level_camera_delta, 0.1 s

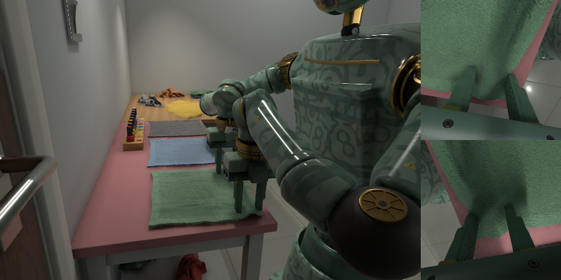R 52 316 682, 0 100 -1, -98 0 -20, 35. L 90 316 494, 0 100 0, 98 0 21, 37. Base. Camera 1132, 1 32 95, 100 -2 0

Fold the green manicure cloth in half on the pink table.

R500500500500500500503 L500501500500500500499 B500500500
